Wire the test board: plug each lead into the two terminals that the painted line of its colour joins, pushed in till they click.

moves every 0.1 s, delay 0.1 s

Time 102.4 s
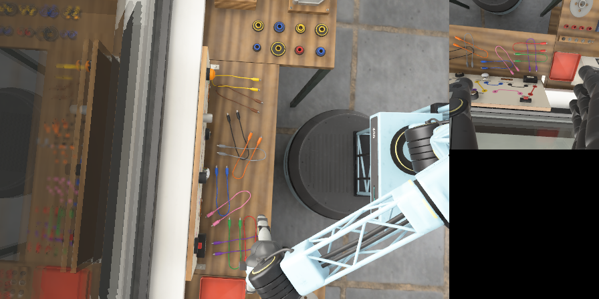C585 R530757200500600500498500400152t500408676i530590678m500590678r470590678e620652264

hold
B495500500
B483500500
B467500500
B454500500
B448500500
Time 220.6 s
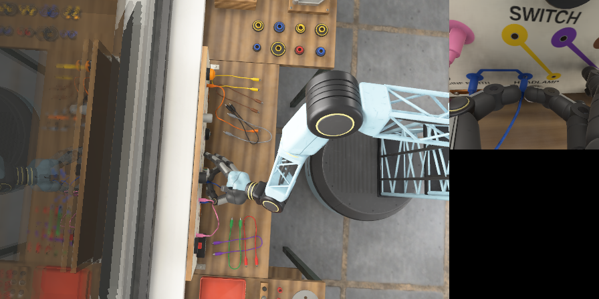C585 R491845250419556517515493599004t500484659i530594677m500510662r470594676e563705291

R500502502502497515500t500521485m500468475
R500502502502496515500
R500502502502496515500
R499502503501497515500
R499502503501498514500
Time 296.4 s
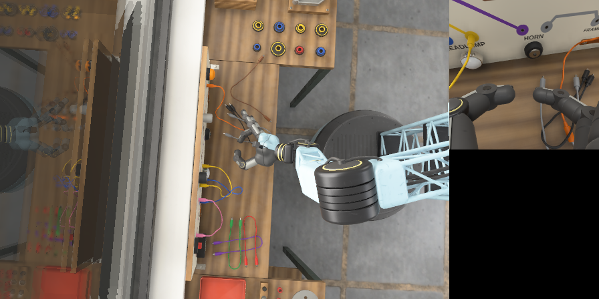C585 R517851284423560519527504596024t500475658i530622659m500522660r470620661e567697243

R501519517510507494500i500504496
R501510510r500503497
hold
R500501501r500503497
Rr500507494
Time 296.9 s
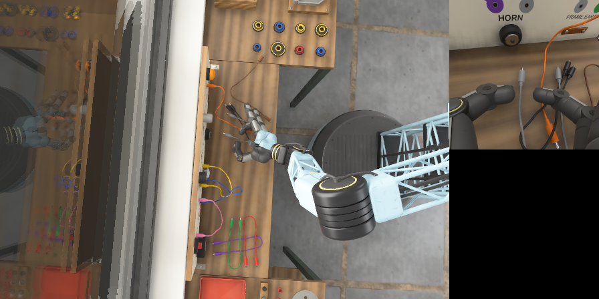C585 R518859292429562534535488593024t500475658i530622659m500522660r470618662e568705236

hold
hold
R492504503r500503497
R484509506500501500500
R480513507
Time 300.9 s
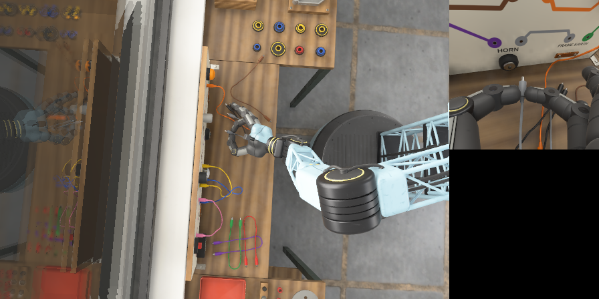C585 R511846295425558531532491594004t500483658i530594676m500510661r470597676e568695241

R505469502498497503500t500515490m500475482r500498501e504476504
R505470501499497503500t500517489m500473480e504476505
R504471500499497502500t500519487m500470477e505474507
R504470501498498502500t500516489i500499500m500474481r500498501e506473506
R504471502498498502500t500513492i500497501m500479486r500497501
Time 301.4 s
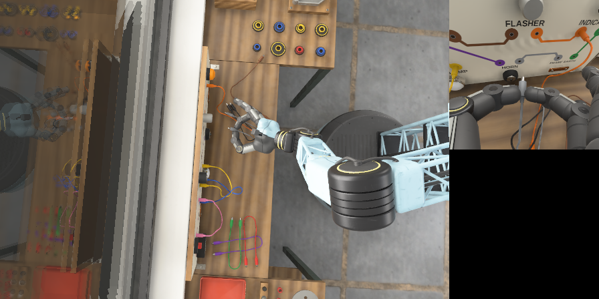C585 R514830296420555526527495596004t500483658i530594676m500510661r470595677e570681244

R504470501498498502500t500509494i500496501m500484490r500497501
R504470501498498502500i500499501m500485490
R504472501498498502500i500501500r500501500
R504475501499498501500i500503499r500502499e508477505
R502481501499498501500e506484502
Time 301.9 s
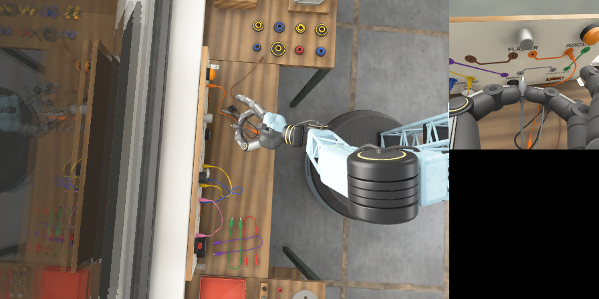C585 R516814296418553521524499597004t500483658i530592677m500510661r470592678e574667248

Re503492501
R500499500
hold
hold
hold
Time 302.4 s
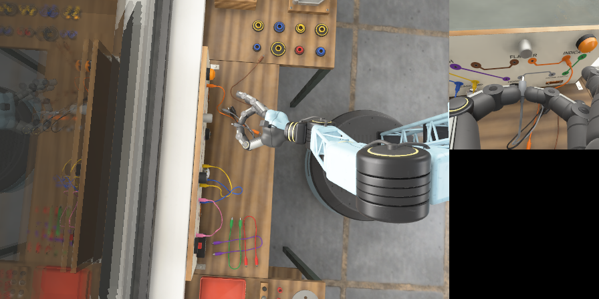C585 R517809296417553519522500597004t500483658i530594677m500510661r470594677e576663249

hold
hold
hold
hold
hold
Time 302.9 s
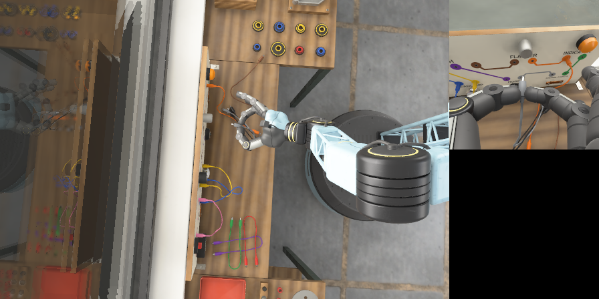C585 R517809296417552519522500597004t500483658i530594676m500510661r470594677e576663249

hold
hold
R500490502
R499480505501500501500
R498475506501500502500t500510494i500501500m500483489r500501500
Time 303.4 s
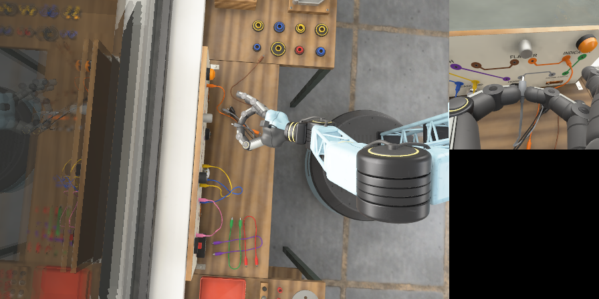C585 R517808296417553519522500597004t500483658i530594676m500510661r470594677e576661249

R498476506500500502500t500509494m500485490
R498475506500500502500e510481502
R498475507501500502500
R498475506501500502500
R498475506
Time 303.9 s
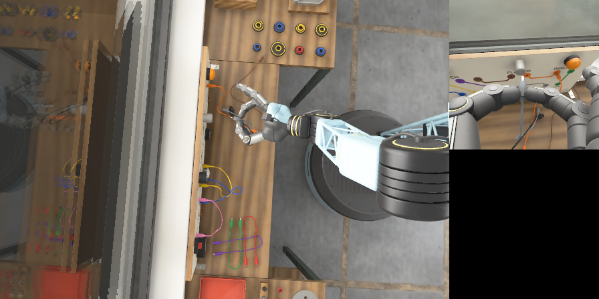C585 R516795300415549519522500597004t500483658i530595676m500510661r470595677e581651251

R499477507500500502500
R499479506
R499488503501500501500
hold
R499500499
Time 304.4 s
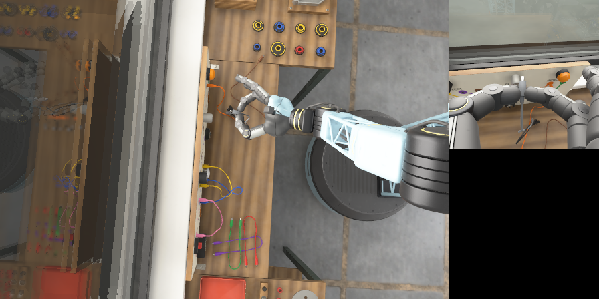C585 R515784302414547520522500597004t500483658i530595676m500510661r470595677e586642254

hold
hold
hold
hold
R501493499e504495497
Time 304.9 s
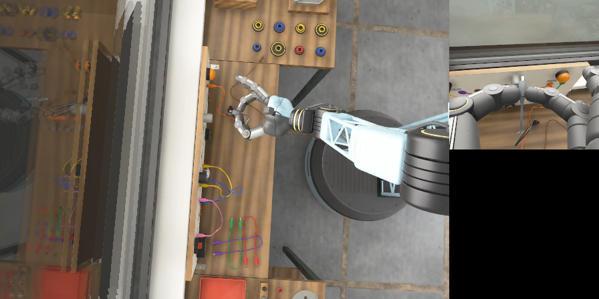C585 R515784302414547520522500597004t500483658i530595676m500510661r470595677e586642254

R502485498500500501500e509488496
R502481497e512485498
R502482497500500501500e512485499
R502482498e513485499
R502482498500500501500
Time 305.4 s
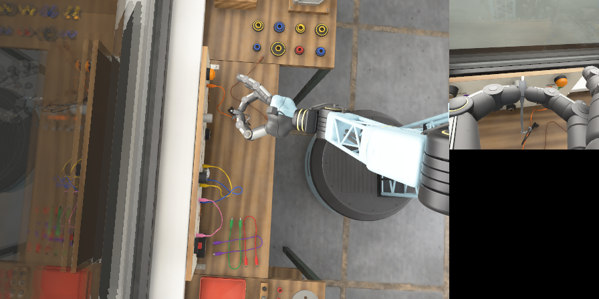C585 R515776301413546520522500597004t500483658i530595676m500510661r470595677e591637253

R502482497
R502482498500501501500
R502482498
R502482497500500501500
R501482497
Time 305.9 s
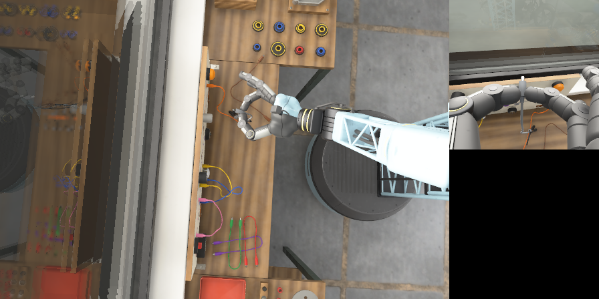C585 R517767300413544521523500597004t500483658i530595676m500510661r470595677e598628253

R501485498500500501500
R501491498
R501497499
hold
hold
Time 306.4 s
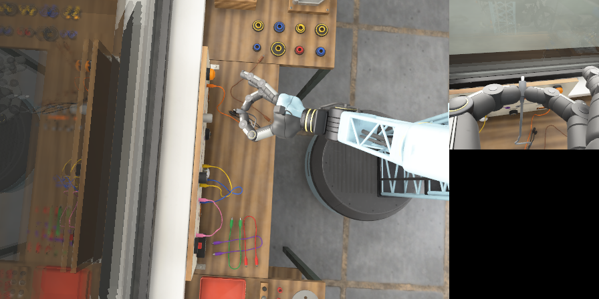C585 R517762299412543521523501597004t500483658i530595676m500510661r470595677e603623253

hold
hold
hold
hold
hold
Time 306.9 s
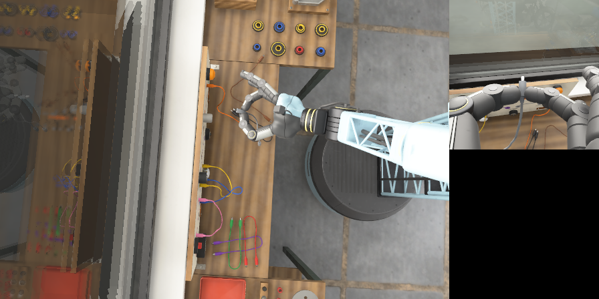C585 R517762299412543521523501597004t500483658i530595676m500510661r470595677e603623253

hold
hold
hold
hold
hold
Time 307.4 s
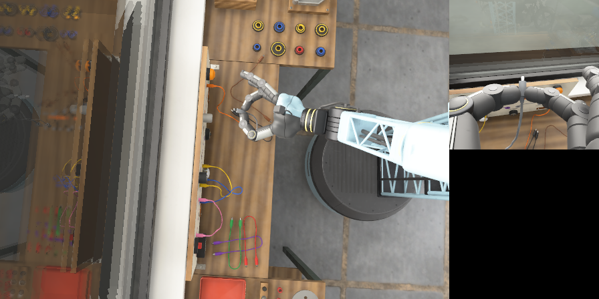C585 R517762299412543521523501597004t500483658i530595676m500510661r470595677e603623253

hold
hold
hold
hold
hold
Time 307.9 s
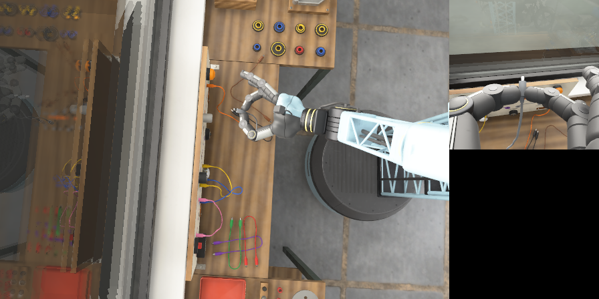C585 R517762299412543521523501597004t500483658i530595676m500510661r470595677e603623253

hold
hold
hold
hold
hold
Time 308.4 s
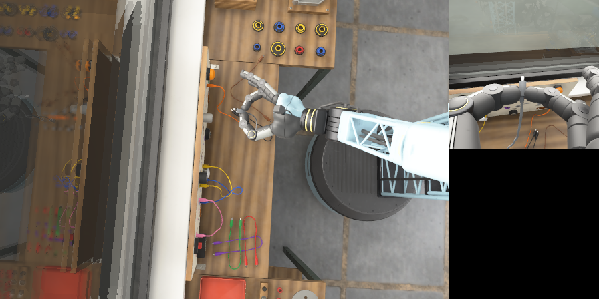C585 R517762299412543521523501597004t500483658i530595676m500510661r470595677e603623253

hold
hold
hold
hold
hold
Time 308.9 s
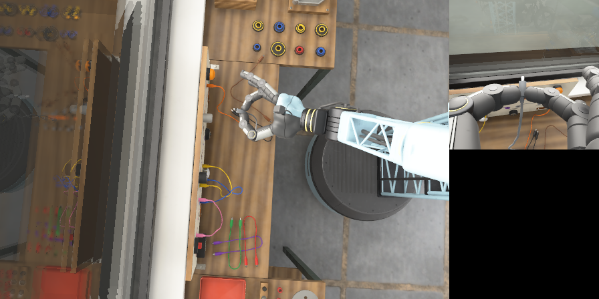C585 R517762299412543521523501597004t500483658i530595676m500510661r470595677e603623253

hold
hold
hold
hold
hold
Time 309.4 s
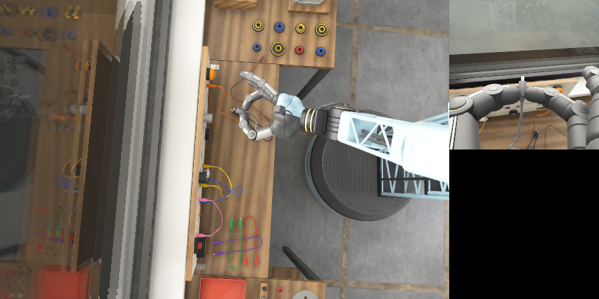C585 R517762299412543521523501597004t500483658i530595676m500510661r470595677e603623253

hold
hold
hold
hold
hold
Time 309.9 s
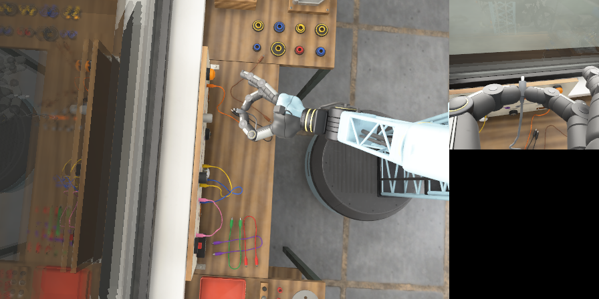C585 R517762299412543521523501597004t500483658i530595676m500510661r470595677e603623253

hold
hold
R506507491500500498500
R511514481499500496500e500503486
R514517475499500495500e500504483
R514517474499499495500e501504483
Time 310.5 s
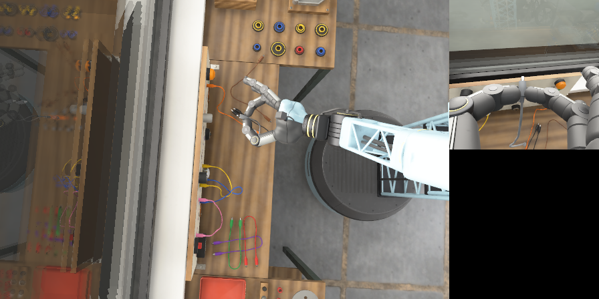C585 R520766294414547520523501597004t500483658i530595676m500510661r470595677e603624251

R515518475499500495500
R515519475499500495500
R515519474499500494500
R514519475499500494500
R512521478499500495500
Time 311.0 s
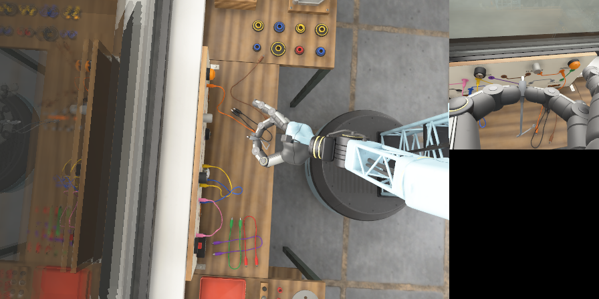C585 R528776280419555519523500597004t500483658i530595676m500510661r470595677e603626242

R509524481499500496500
R505527485499501497500e489519483
R503528489499502498500e487522483
R502528490499502498500e486524484
R501529490500504498500e488524483
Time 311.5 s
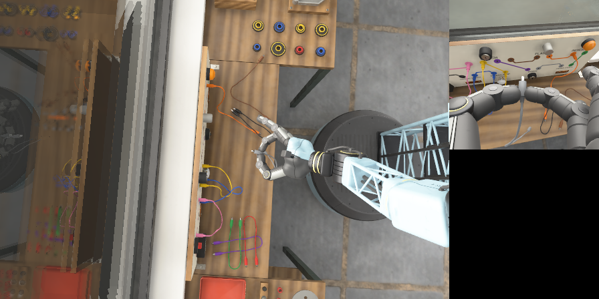C585 R532789272422560520525500597004t500483658i530595676m500510661r470595677e599635233

R501531488500506498500t500510494m500483489e490527476
R500534485500509498500t500509495m500485490
R500535483501511498500t500510494m500483489
R500536483501513498500t500512493m500480487
R500535484501513498500t500514491m500478484
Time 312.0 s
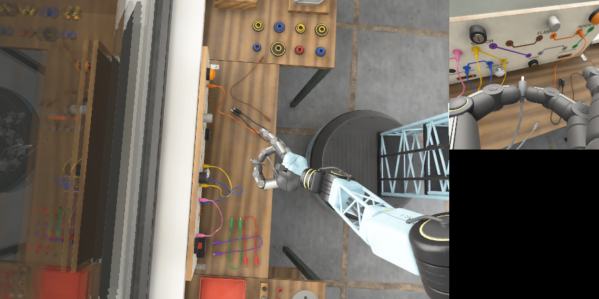C585 R532807265428562531539499592004t500483658i530595676m500510661r470595677e594650220

R500533487501514498500t500515490m500475482
R500530490501514498500t500517489m500473480e505532468
R500527493501514498500t500519487m500470477e506529471
R501524497501514499500
R501522501501514499500
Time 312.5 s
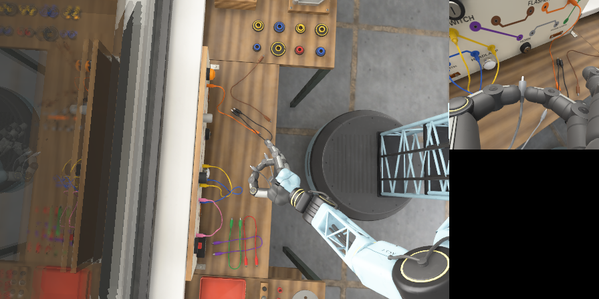C585 R532822260439564547558497581004t500483658i530595676m500510661r470595677e595667203

R501521503501515499500
R500520504501515499500
R500520504501515499500
R500519505500514499500
R501519505500514499500
